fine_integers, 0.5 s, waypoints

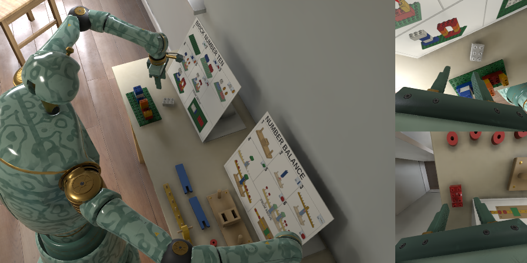R 492 -637 80, 1 1 -100, -2 100 1, 55. L 561 245 92, 1 1 -100, -71 -70 -1, 48. Base. Camera 94 -888 1374, 29 52 -80, 86 -51 -2
49249,-63685,8007,-349,31337,117,5494,56074,24484,9230,-28869,12059,-45,4762,0,0,0

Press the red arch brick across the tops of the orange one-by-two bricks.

49414,-65038,4463,2089,31229,58,5494,56072,24484,9210,-28869,12070,-41,4762,1,-1,-1
